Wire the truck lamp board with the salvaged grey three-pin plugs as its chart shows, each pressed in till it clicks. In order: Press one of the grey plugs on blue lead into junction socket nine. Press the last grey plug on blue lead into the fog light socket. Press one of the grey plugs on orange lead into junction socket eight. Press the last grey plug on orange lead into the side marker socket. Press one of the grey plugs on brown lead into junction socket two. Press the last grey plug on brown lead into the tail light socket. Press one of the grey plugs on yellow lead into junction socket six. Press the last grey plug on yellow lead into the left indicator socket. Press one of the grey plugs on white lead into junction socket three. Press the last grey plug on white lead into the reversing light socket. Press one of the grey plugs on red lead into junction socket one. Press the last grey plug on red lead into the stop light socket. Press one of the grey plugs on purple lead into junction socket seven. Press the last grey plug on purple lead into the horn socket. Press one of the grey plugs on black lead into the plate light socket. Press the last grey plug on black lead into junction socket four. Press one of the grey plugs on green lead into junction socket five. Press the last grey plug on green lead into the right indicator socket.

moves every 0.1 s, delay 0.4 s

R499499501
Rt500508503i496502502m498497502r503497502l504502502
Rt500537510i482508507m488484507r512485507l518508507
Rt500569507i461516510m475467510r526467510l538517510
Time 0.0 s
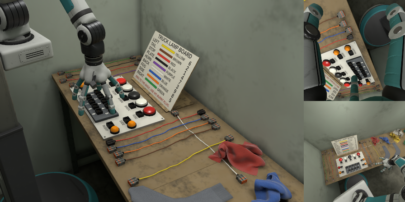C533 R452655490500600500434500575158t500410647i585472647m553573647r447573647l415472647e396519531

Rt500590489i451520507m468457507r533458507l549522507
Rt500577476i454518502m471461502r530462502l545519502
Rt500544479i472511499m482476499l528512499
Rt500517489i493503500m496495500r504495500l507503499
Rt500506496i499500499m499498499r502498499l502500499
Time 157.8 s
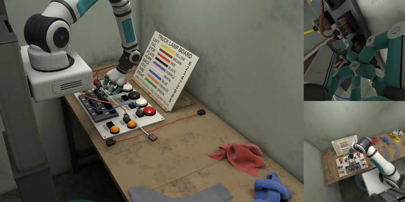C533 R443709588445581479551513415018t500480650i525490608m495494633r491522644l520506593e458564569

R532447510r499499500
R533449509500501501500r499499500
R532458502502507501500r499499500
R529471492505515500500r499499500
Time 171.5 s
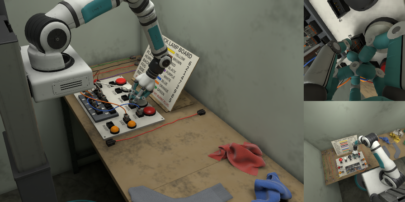C533 R479713583444582488547520414015t500478652i525490608m496494633r493516645l520506593e478573556

R499507497502500500500
R496507500493500495500
R497507498499500499500r508483490
R499507495508501504500r507482489
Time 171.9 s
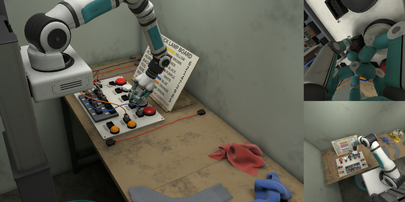C533 R479714584445582486547517414015t500477652i525490608m496494633r492515644l520506593e477574557

R498507497501501500500
R496506501491500494500
R496505501495500496500
R498505498503501500500
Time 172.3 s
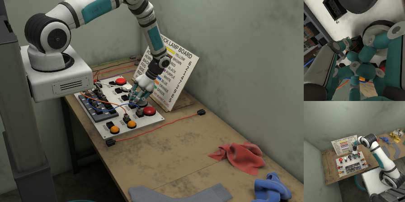C533 R479715583445582486548518414015t500477652i525490608m496494633r491515644l520506593e477575557

R499505497504501501500
Rm499501500
R498505498
Rm499502501
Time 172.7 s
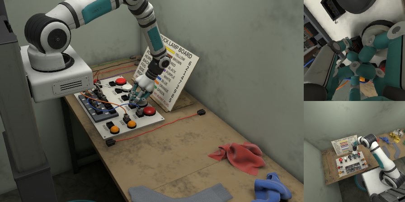C533 R479716583446583484548515414015t500478652i525490608m496494633r492516644l520506593e477575558

hold
R497502498m501501502
R497500498
R498498498500500500500
R498498498m501499500
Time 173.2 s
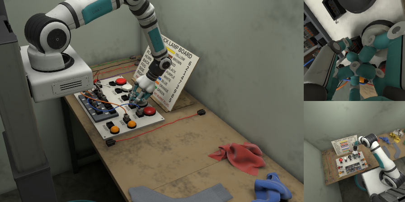C533 R479716583445582487547518414016t500477652i525490608m495495633r491515643l520506593e478575557

R498498498m501499499
Rm501499498
Rm500500499r505480489
hold
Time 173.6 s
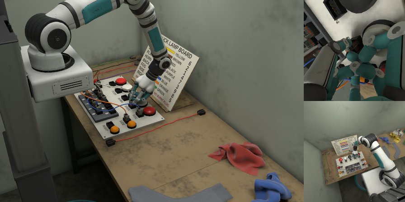C533 R479715583445582487547519414015t500478652i525490608m496495634r492516644l520506593e478574557

Rt500503497r499498497
Rt500489499m500500501r495506499
Rt500487499
Rt500485500r495506499
Rt500485499r496504502
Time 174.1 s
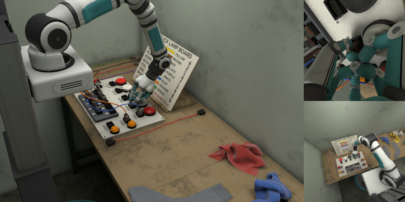C533 R479715583445583487547518414015t500478652i525490608m496494632r493516644l520506593e477574557

Rt500490498r497500503
Rt500499497r499497503
Rt500507497r500497502
Rt500510496
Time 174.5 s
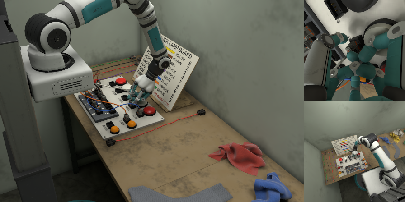C533 R479715583445582487547518414032t500461651i525490608m496494633r487523642l520506593e477574557

Rr500499501
Rt500502499
Rt500499501
hold
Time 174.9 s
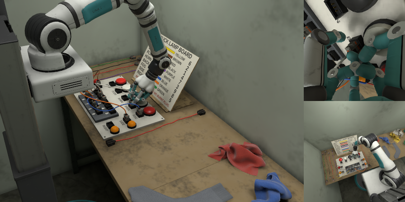C533 R479715583445582487547518414031t500462648i525490608m496494633r486521646l520506593e477574557

R500498499
R501491499
R503482499
R508473500
R513467502
R516459503
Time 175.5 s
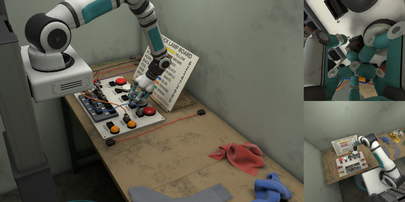C533 R479715583445582487547518414028t500465647i525490608m496494633r486520647l520506593e477574557

R515453502
R510452501
R504455500
R501463499
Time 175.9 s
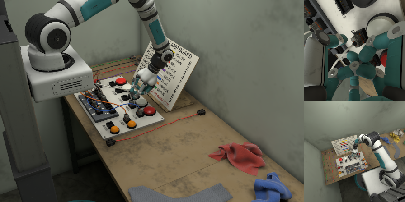C533 R482704584445583487547518414028t500465647i525490608m496494633r486520647l520506593e476566554

R500473499
R499486499
R500495499
hold
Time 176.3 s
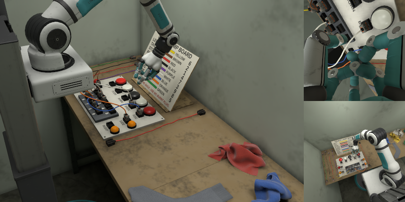C533 R487684585445583488547518414028t500465647i525490608m496494633r486520647l520506593e473553550

hold
hold
B500505500
B500515500
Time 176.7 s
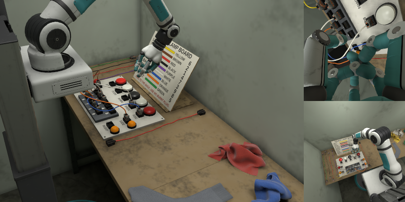C533 R487677585445583487547518414028t500465647i525490608m496494633r486520647l520506593e471549548

B500526500
B501535500
B501543500
B501550500
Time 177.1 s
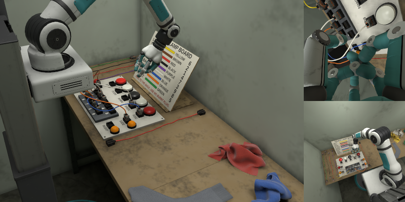C533 R487677585445582487547519414028t500465647i525490608m496494633r486520647l520506593e471549548

B501555501
B501558501
B500559500
B500558500
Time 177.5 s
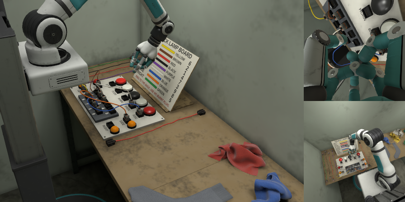C533 R480677598445582487547519414028t500465647i525490608m496494633r486520647l520506593e464549561

B501555500
B501550500
B501543501
B500535501
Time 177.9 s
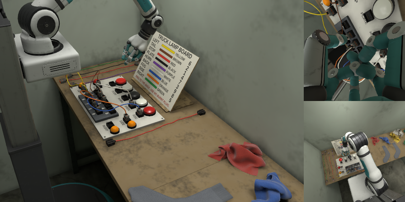C533 R468677621445582487547518414028t500465647i525490608m496494633r486520647l520506593e452549584

B500526500
B500516500
hold
R500499498
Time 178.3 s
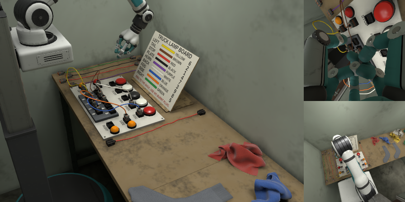C533 R457677641445582487548518414028t500465647i525490608m496494633r486520647l520506593e441549603

hold
hold
hold
hold
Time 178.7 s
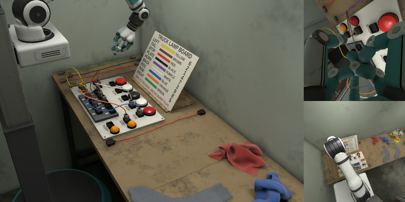C533 R453677647445582487548518414028t500465647i525490608m496494633r486520647l520506593e437549610

hold
hold
R502506513510502490500
R503514528519504480500
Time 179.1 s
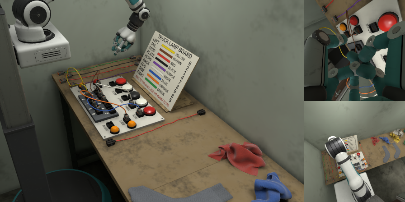C533 R453677647445582487548518414028t500465647i525490608m496494633r486520647l520506593e437549610

R503518536521504474500
R505520539520503471500
R505519539517501469500
R504519537514500468500
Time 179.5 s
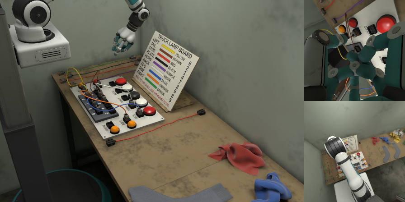C533 R454679650450586493548521415028t500465647i525490608m496494633r486520647l520506593e436547610

R502515529510499472500
R501510518506499480500
R501506513504499485500
R500505512503499487500
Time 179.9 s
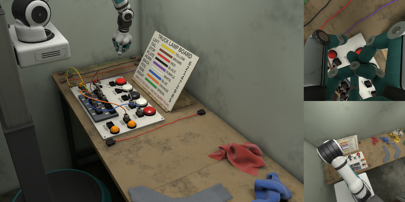C533 R457689670494597522556522420028t500465647i525490608m496494633r486520647l520506593e425542615

R500505512502499487500
R500506511502499487500
R501510518503499483500
R502519532503498473500
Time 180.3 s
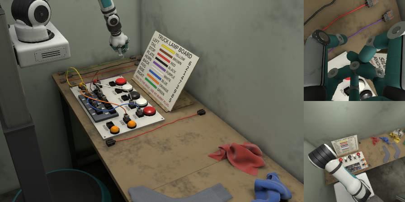C533 R459693678519593530562513422028t500465647i525490608m496494633r486520647l520506593e421544620

R503525538503498467500
R503526534503499467500
R506525525503500475500
R509525514502500487500
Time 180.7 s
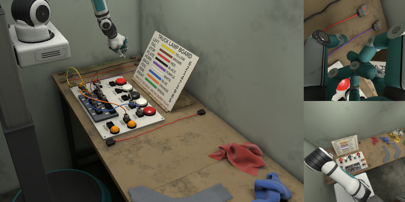C533 R460697685538586534564502424028t500465647i525490608m496494633r486520647l520506593e417549627

R509521506
R505510502
hold
hold
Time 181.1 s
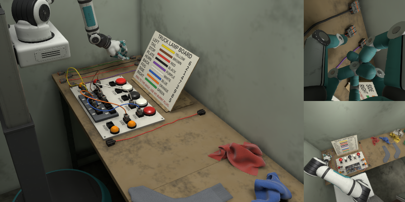C533 R463707700570561537561476424028t500465647i525490608m496494633r486520647l520506593e408574642

R499499499
hold
R500500499
R506505502501501500500
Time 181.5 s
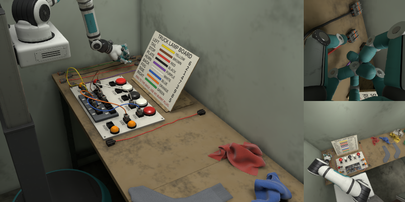C533 R466713702572558537560474424028t500465647i525490608m496494633r486520647l520506593e409581643

R512511505502502499500
R516515507502502499500
R517515508502502499500
R516512508
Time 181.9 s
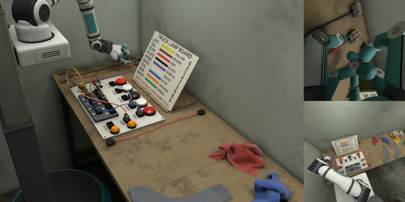C533 R466713703572558537560474424028t500465647i525490608m496494633r486520647l520506593e409582643

R514508507
R509503503
hold
hold
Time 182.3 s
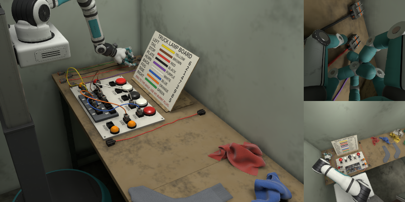C533 R473720706574556536557476421028t500465647i525490608m496494633r486520647l520506593e412591643

hold
hold
hold
R499498500
hold
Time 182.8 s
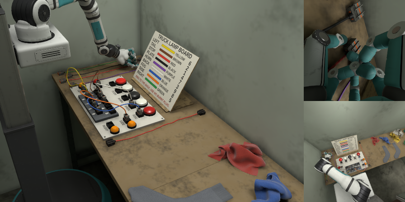C533 R476722708574556537557476422028t500465647i525490608m496494633r486520647l520506593e414595643

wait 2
Rt500511503r505493500
Rt500513502r510486492
Rt500515499r510486491
Rt500521494r509487490
